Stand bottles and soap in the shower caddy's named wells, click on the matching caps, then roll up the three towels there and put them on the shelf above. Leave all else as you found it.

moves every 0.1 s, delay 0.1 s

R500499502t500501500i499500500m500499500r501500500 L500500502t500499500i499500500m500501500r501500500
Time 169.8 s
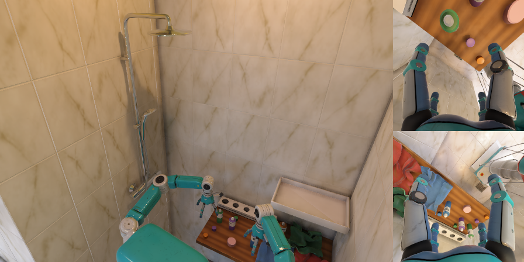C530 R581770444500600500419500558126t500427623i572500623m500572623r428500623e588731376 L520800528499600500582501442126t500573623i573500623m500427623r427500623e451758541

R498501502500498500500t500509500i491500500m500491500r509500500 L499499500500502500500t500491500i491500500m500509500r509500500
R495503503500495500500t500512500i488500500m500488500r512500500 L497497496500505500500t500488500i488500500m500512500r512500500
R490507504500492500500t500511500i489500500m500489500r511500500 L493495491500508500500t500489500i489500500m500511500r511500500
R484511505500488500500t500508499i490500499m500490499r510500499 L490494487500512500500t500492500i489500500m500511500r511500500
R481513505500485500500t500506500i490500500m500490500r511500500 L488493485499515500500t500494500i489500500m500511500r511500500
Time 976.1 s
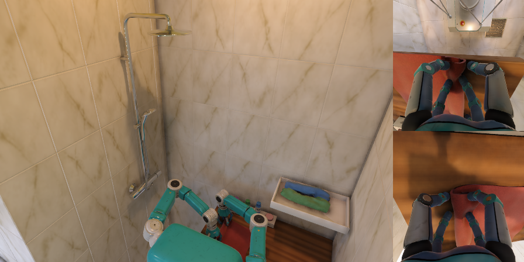C530 R553834533514599493527489404047t500469623i531500623m500530625r474500626e588778479 L530834493515599493405512472043t500530623i530500623m500474627r491500624e469771545

Rr502500501
Rm500498501r502500501
Rr502500501
Rr503500501
Rm500497501r503500500
Rm500499500r501500499
Rm500497501r505500499
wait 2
Rr504500499
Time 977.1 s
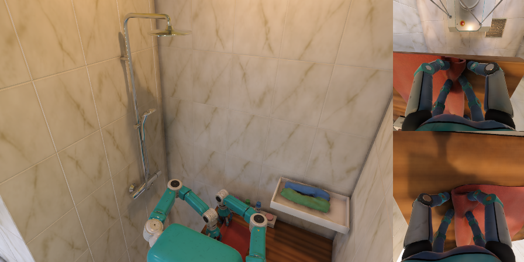C530 R553834533514599492527489404046t500469623i531500623m500529627r481500626e588778479 L530834493515599493405512472043t500530623i530500623m500474627r491500624e469771545

Rr504500499
Rr504500499
Rr504500499
Rr504500499
Rr504500499
Rr504500499
Rr504500499
Rr504500498
Rr504500498
R501501500r504500498 L498502500
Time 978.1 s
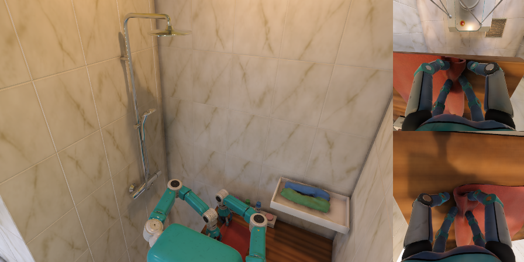C530 R553834533514599492527489404046t500469623i531500624m500529627r491500623e588778479 L530834493515599493405512472043t500530623i530500623m500474627r491500624e469771545

R501500501 L498501500
R500499501r503500499 L498500501
R499498501m500497500 L498499501
R499498502 L497499501m500506499
R498498502 L497499502
R498498502m500496500 L496498502m500506499
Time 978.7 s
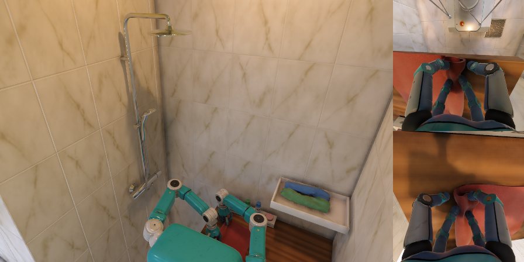C530 R553833533514599492527489404046t500469623i532500624m500529627r494500622e587778479 L530833494514599492405511472042t500530623i531500624m500475627r492500623e468771545

R498497502501500501500 L496498501501500502500m500506499
R497497502m500496500 L497498501m500506499
Rm500495499 L497498501m500506499
R497498501m500495499 L497498501m500507499
R497497502m500495499 L497498501m500507498
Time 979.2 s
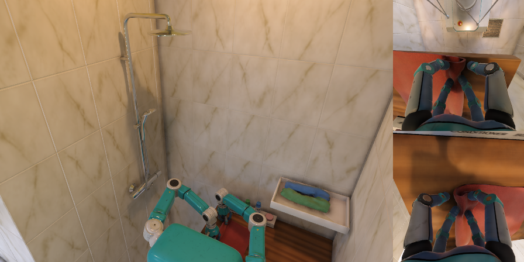C530 R552832534513599493527490404043t500469623i532500624m500526627r494500622e586778479 L528833495512599493404510472039t500530623i531500624m500477627r492500623e467770545

Rm500495499 Lm500508498
Rm500495499
Rm500495499 Lm500507498
Rm500495499 Lm500507498
R499499500m500495499 Lm500507498
R498499501501500501500m500495499 L498499500500500501500
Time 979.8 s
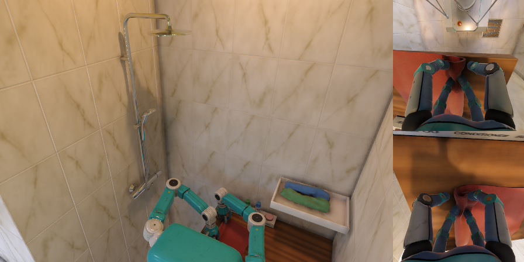C530 R551832535513599493527490404039t500469623i532500624m500522627r494500622e586777480 L528832495512599493404510472036t500530623i531500624m500480627r493500623e467770545

R496499502m500495499 L496499502m500507498
R494499504m500495499 L494499504501500501500m500507498
R491499506501500501500m500495499 L491499506501500501500m500507498
R490499507m500495499 L490499507501500501500m500507498
R491499507501500501500m500494498 L490499508501500502500m500507497
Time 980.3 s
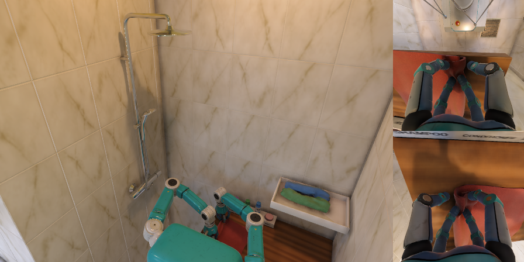C530 R548832537511599494527492404037t500469623i532500624m500520627r494500622e582777481 L525832497511599494404509472033t500530623i531500624m500484626r494500623e463769546

R493496506501500503500 L492497506501500503500m500508497
R496492504502500505500m500494498 L495493503502500504500
R501490501504500506500 L501491500503500506500
R505490497505500508500 L505490497504500508500e521485492
R509491494505500509500m500495498e532506491 L508491495505500509500m500507497
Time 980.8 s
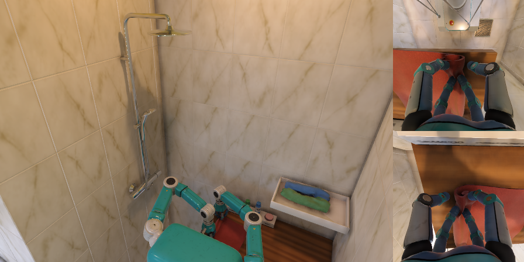C530 R546829540503600499527498404035t500469623i532500624m500518626r494500622e586777480 L523830500503600498404502472031t500530623i531500624m500485626r494500623e467765545

R511492493505500510500 L510493493506500510500
R511494493505500510500 L511495493506500510500
R511495493505500510500 L512496493505500510500
R511497493505500510500 L511497492505500509500
R512498493505500510500 L511499492505500509500
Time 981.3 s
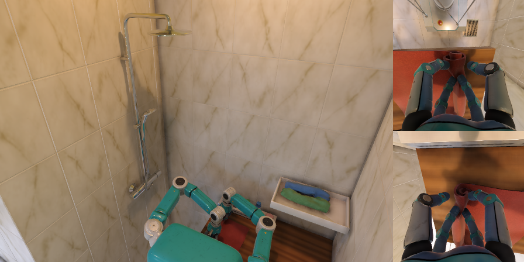C530 R552827537485599509526512404035t500469623i532500624m500517626r494500622e602782473 L528827497485599508405487472031t500530623i531500624m500486625r494500623e483761537

R512500493505500509500 L511501493505500509500
R511503493504500507500 L511503494505500508500
R510504494503499506500 L510504494504500506500
R510504494503499507500m500496499 L510504493503500506500
R510505494503500506500 L509505494503500506500
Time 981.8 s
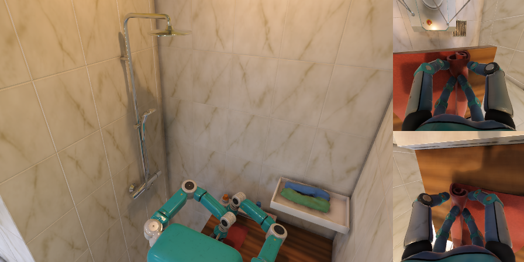C530 R558828534471594516525523406034t500469623i532500624m500517626r494500622e614788465 L534829494471594516407476471031t500530623i531500624m500486625r494500623e495762528

R509506494503500506500m500496499 L508507494503500505500
R506506496503500505500m500495499 L506507495503500504500
R505505497502500503500 L505505496502500503500
R503502498501500502500m500495498 L503502498501500502500
Rm500494498
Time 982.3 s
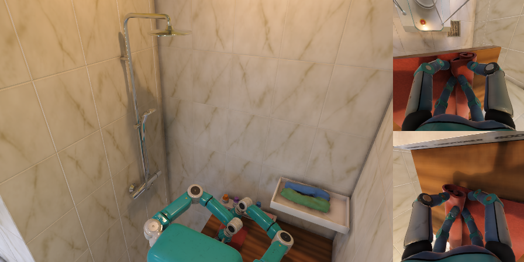C530 R561832531463591521522530407033t500469623i532500624m500516626r494500622e619792460 L538832492463591520410470469031t500530623i531500624m500486625r493500623e502764523

R500499499
hold
Rt500502500i497500500m500497498r498500501 Lt500498500i497500500m500504498r499500500
R500498499499500498500t500499500i500500499m500519496r469500500 L500499498500500498500t500502500i501500500m500480497r470500499
R502498498498500495500t500490500i509500500m500530494r456500498 L502498497498500496500t500510500i510500500m500467495r457500497
R502497497497500493500t500485500i514500500m500533495r455500496 L502497497497500494500t500515500i515500500m500464496r455500496
R503497498496500493500m500519499r479500499 L502496497496500492500m500480499r478500499
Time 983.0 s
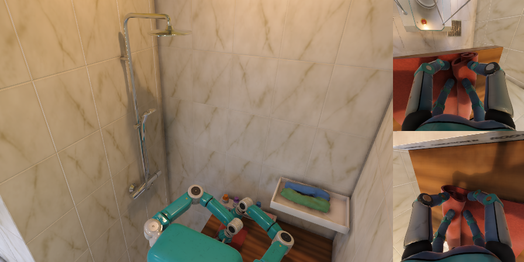C530 R563832531468593518523526406064t500462624i538500624m500539622r459500622e618790461 L538832491467593518408474470064t500538623i537500624m500461622r459500622e500764524

R503496498496500492500m500506501r495500500 L502495496495500492500m500494501r495500501
R502495498496500492500r504500502 L502495496495500492500r504500502
R501495498497500494500 L501495498497500494500m500502501
Rm500499501
L500498499500500499500
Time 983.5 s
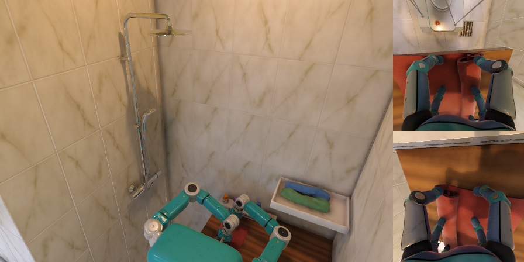C530 R564830530478597512526518405076t500455623i544500624m500545623r455500623e615786464 L539830490478597512406482471077t500545623i544500624m500455623r455500623e496763528

hold
Rt500501500i499500500m500499500r501500500 Lt500499500i499500500m500501500r501500500
R499497499499500499500t500509500i491500500m500491500r509500500 L500497499500500499500t500491500i491500500m500509500r509500500
R500493499499500497500t500512500i488500500m500488500r512500500 L500494499499500498500t500488500i488500500m500512500r512500500
R499488499498500495500t500511500i489500500m500488500r512500500 L499489500498500496500t500489500i489500500m500512500r512500500
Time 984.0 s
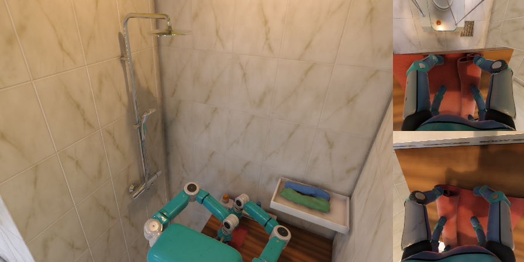C530 R564829530480597511526516405063t500462624i538500624m500539623r461500623e614785465 L540830490480597511406484471063t500537623i538500624m500461623r461500623e495763528

R499484499497500494500t500504499i495500499m500495499r505500499 L499484500497500494500t500496499i493500498m500506499r506500499
R496484501496500493500t500508498i489500497m500489498r510500498 L496483501496500493500t500490497i485500495m500514496r514500496
R491485503495500491500t500502500i498500500m500498500r502500500 L491485503495500491500t500498500i498500500m500502500r502500500
R486489504495500489500t500503499i496500499m500496499r503500499 L487489505494500490500t500496499i495500499m500505499r505500499
R483493505495500489500t500498501i503500501m500502501r498500501 L484492507494500490500t500503501i505500502m500496502r496500502
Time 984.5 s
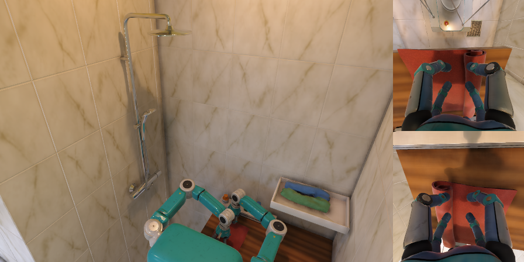C530 R562822531492600504527506404045t500471623i529500623m500530622r470500622e605777471 L538823491493600504404494472043t500529622i527500622m500472622r472500622e485761535

R483497506495500489500 L484497507495500490500
R484502507494500489500 L484502508495500489500e465507517
R486504506495500490500 L486504507495500490500e468509514
R490503504497500493500 L489503505496500493500e475507510
R495501502498500496500 L494501502497500496500
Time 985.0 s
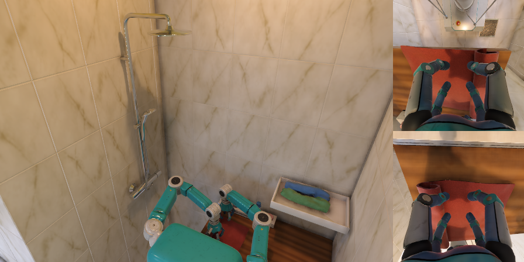C530 R554823534511599494527491404048t500469623i531500623m500531623r469500623e589773479 L530824495511599494404509472048t500531623i530500623m500469623r469500623e468764544

hold
R498500499
hold
hold
R498498500 L498499500
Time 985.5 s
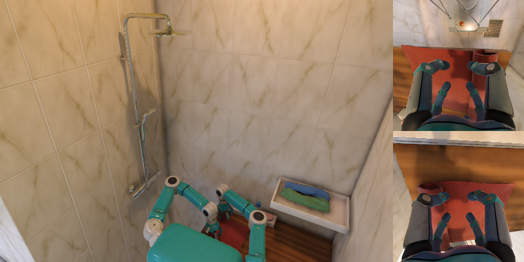C530 R553823535513599493527489404048t500469623i531500623m500531623r469500623e587773479 L529824495513599492405511472048t500531623i531500623m500469623r469500623e466765545

R495498502 L495499501
R490498504501500501500 L491499504
R486499505502500503500 L486498506
R484499506502500503500 L484498506501500501500
R484498506502500503500 L484499506
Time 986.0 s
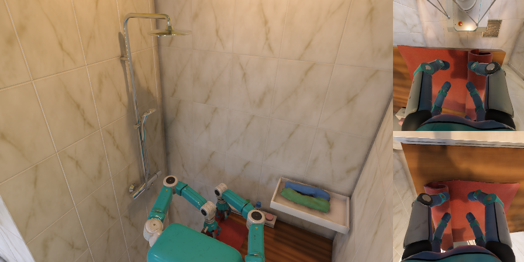C530 R549823537511599494527492404048t500469623i531500623m500531623r469500623e582773480 L525824497513599492405511472048t500531623i531500623m500469623r469500623e461765546

R483498506502500503500 L484499507
R484498506502500503500 L484499507
R485501506501500503500 L485501506
R487504506501500502500 L487505505500500501500
R490509504501500501500 L491510503
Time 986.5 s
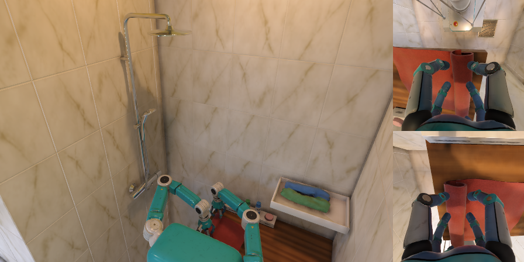C530 R541824541505600497527495404048t500469623i531500623m500531623r469500623e575774482 L517825501513599493405510472048t500531623i531500623m500469623r469500623e452765547

R494513502501500501500 L495514502
R498516500 L498516500
R499516499 L499516500
R499514499 L500513499
R499510499 L500510499
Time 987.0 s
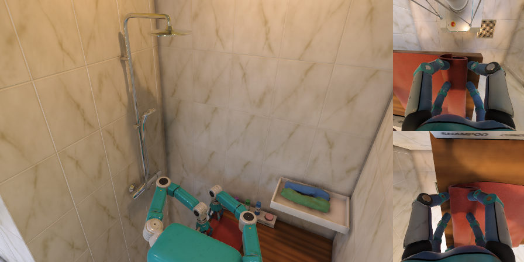C530 R538833542504600498527497404048t500469623i531500623m500531623r469500623e574778482 L515833502512599493404509472048t500531623i531500623m500469623r469500623e451771548

R500505499 L500505499
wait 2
Lm500503501r503500501
hold
Lm500503501
Lm500503501r503500501
Lm500503501r503500501
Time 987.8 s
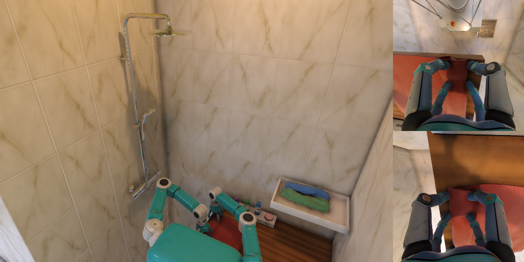C530 R538834542505600498527497404048t500469623i531500623m500531623r469500623e574779482 L515835502512599493405510472047t500531623i531500623m500471625r472500625e451772548

Lm500503501r503500501
L499501499m500504501r503500501
Lr504500501
Rm500501501
Lm500504501
Ri500500501 L499501499r504500500
Lr504500500
Rm500501500 Lr504500500
Rm500498501r502500501 Lm500504500r505500499
Lr505500499
Lm500505500r506500499
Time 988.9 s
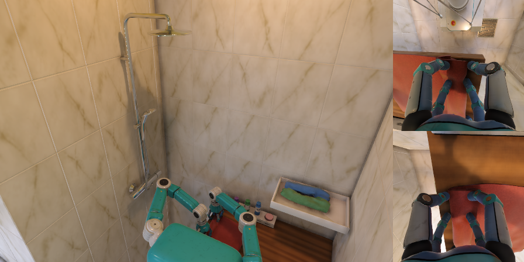C530 R538834542505600498527497404048t500469623i531500624m500530624r470500624e574779482 L515834502513599493405511472045t500531623i531500623m500472627r480500626e451772548

Rm500498501r502500501 Lr505500499
Rr502500501 Lm500505500r505500499
Rm500498501r502500501 Lm500506499r506500498
Rr502500501
Rm500498501r502500501 Lm500506499r506500498
Rr502500501
Rr502500501 Lr505500498
Rm500498501r502500501 Lm500506499r505500498
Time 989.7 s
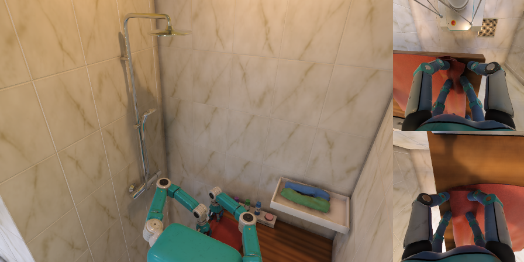C530 R538834542505600498527496404047t500469623i531500624m500530626r472500627e574779482 L515834502513599494405511472044t500531623i531500623m500473627r490500623e451772548

Rr502500501 Lr505500498
Rr503500500
Rm500497501r504500500 Lr503500499
Rm500495499r501500499
Rm500497501r504500500 Lr502500500
Rr504500500
Rr504500500
R500503500r505500499
Rm500497500r505500499
Rr505500499
Rr505500499
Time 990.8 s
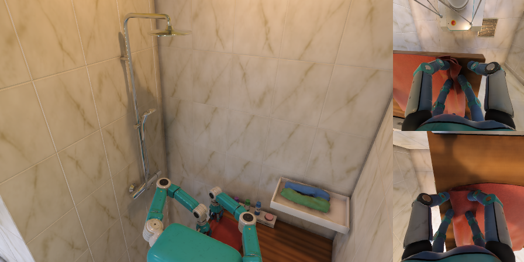C530 R538833542505600497527496404046t500469623i531500624m500528627r481500626e574779482 L515834502513599494405511472044t500531623i531500623m500473627r494500623e451772548

Rr505500499
Rr505500498
Rm500497500r505500498
Rr505500498
hold
Rr504500499
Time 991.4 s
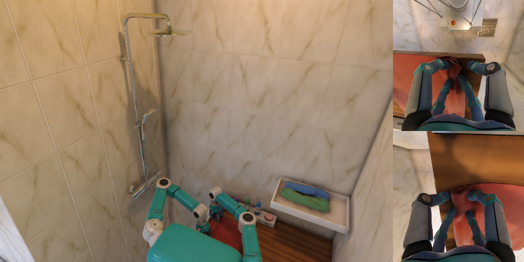C530 R538833542505600497527496404046t500469623i531500624m500528627r486500625e574779482 L515834502513599494405511472044t500531623i531500623m500473627r494500623e451772548

Rr504500499
Rr504500499
Rr504500499
Rr504500499
Rr505500498 L498501499
R500502501r505500498 L498500499
R500501501r505500498 L499499499
R500500501m500496500 L499498499m500506499
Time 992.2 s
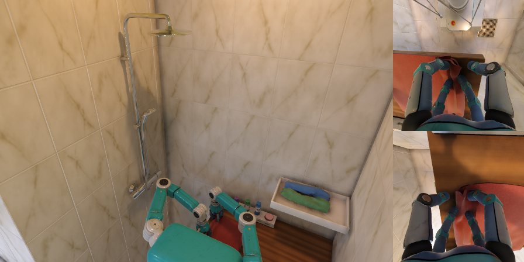C530 R538833542505600497527496404046t500469623i531500624m500529627r492500623e573779482 L515834502512599493405510472043t500531623i531500623m500474627r494500623e451772548

R501499501 L500498499500500502500m500506499
R501499500 L500498500501500502500m500506499
R501498500m500495499 L500498500501500502500m500506498
R501498501m500495499 L499497499m500507498
R501497501501500501500m500495499 L499497499501500502500i501500500
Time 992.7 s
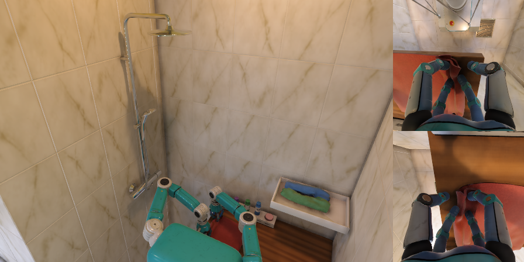C530 R539833542504600497527496404044t500469623i531500624m500527627r493500623e574778482 L515833502510599494404508472039t500531623i531500623m500478626r494500623e452770548

L500497499
R501497499m500495499 Lm500506499
R500497499m500496499 L500497499501500501500
R500497499m500496499 Lm500506499
Rm500496500 Lm500507498
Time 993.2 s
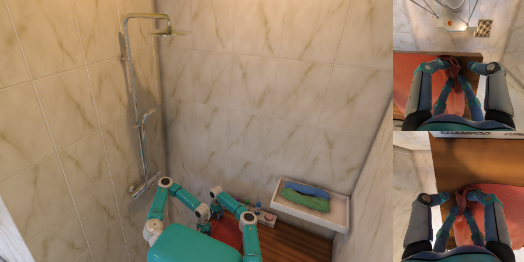C530 R539832542504600498527497404039t500469623i531500624m500522626r494500623e575778482 L515832502508600496404506472037t500531623i531500623m500480627r494500623e454769548

Rm500496500 Lm500507498
Rm500496500 Lm500507498
Rm500495499 Lm500507498
Rm500494498
R500497500m500494498 L500498500500500501500m500507497
R501495500m500495498 L501495499m500508497
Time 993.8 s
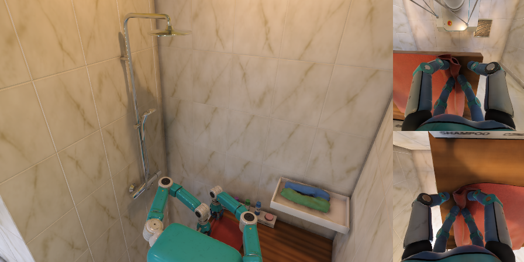C530 R539831542504600498527497404033t500469623i531500624m500516626r494500623e575778482 L515832502507600496404506472035t500531623i531500623m500482626r494500623e454769548

R503493499m500495499 L503492498501500502500
R504490498501500501500m500495499 L505490498502500504500e514489497
R506490497502500503500 L507490496503500506500
R509491495503500506500m500494498 L509492495504500507500
R511493493504500508500 L510494493505501508500
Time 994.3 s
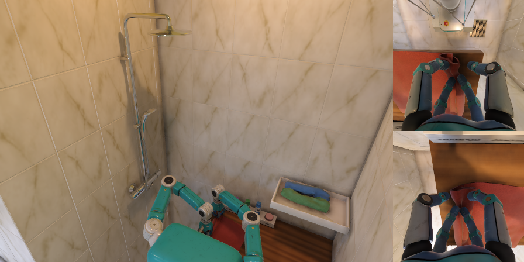C530 R542828541499600501527501404031t500469623i531500624m500514626r494500623e582776480 L518828501499600500404499472034t500531623i532500623m500483626r494500623e463764545

R511494493505500509500 L511494493505501509500
R511495493505500509500 L511495493505500509500
R511496493505500509500 L510497493505499509500
R511498493504500509500 L511498493505500509500
R511499494504500509500 L511499493505500508500
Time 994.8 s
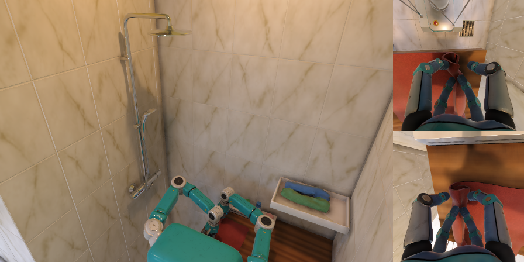C530 R548826538483598510526514405031t500469623i531500624m500513626r494500623e599780475 L524826498482598510405486472034t500531623i532500623m500483626r494500623e479761539

R511499494504500508500e523514488 L511500493504500507500
R511501493504500507500 L511501493504500507500
R510503493503500506500 L510503493503500507500
R510503494503500506500 L510504493503500506500
R509503494503500506500 L509505493503500505500
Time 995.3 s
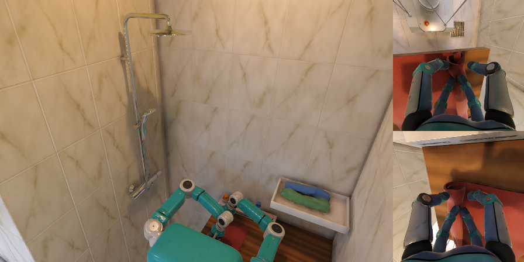C530 R553828535471594517524524406031t500469623i531500624m500513626r494500623e610787468 L530828495470594516408475470034t500531623i532500623m500483626r493500623e491762531

R510505494503500506500 L509505493504500505500
R509506495503500505500 L509506494503500505500
R508506495503500505500 L508507495503500505500
R507506496502500504500 L506507495502500504500
R505505497501500503500 L505505496502500503500
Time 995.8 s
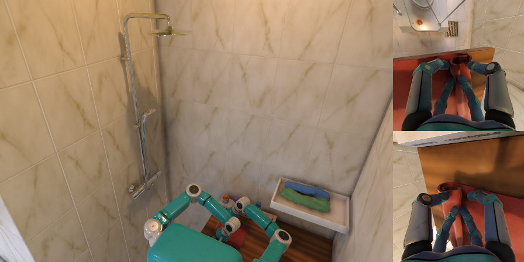C530 R558832532462590522521532407031t500469623i531500624m500513626r493500623e617792461 L534832492461589521411468469034t500531623i532500623m500483626r493500623e500765524

R502502498501500502500 L503503497
hold
hold
hold
R502498499499500497500i500500499m500520496r473500499 L501499498498500497500t500501500i501500500m500483496r474500499
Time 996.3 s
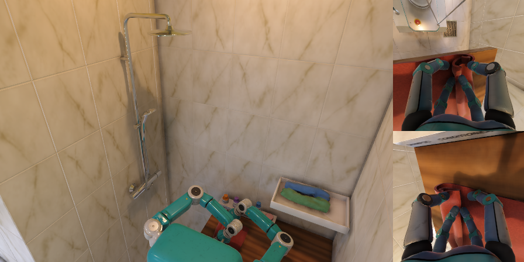C530 R558832532460589522520532408031t500469623i531500624m500513626r493500623e618794460 L535833492460589522411468468035t500531623i531500623m500483626r492500623e501765523

R505498497497500495500t500492500i508500499m500532494r458500497 L504498496497500495500t500510500i509500500m500471494r458500496
R505497496496500493500t500486500i514500500m500537495r456500497 L504497496496500493500t500515500i514500500m500464492r451500493
R504497496496500492500i513500500m500521500r477500500 L504496496496500492500t500512500m500480498r473500497
R503495497496499491500m500508502r494500501 L503495496496500491500t500506500m500494501r494500501e491494507
R503495497496500492500m500500502 L503494496496500492500i503500500m500502503r505500503e492494506
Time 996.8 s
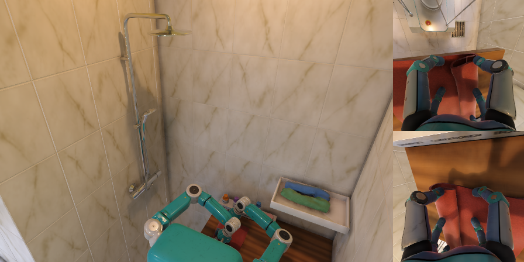C530 R561831530473595515525522406078t500455623i544500623m500547623r453500623e616789463 L537832490473595515407478471079t500545623i544500623m500452622r450500621e498764526

R502496498497500495500m500498501r503500501 Lm500503502r506500503e495497504
R501498499 L501498499499500498500
L500498499r502500501
hold
Lr501500500
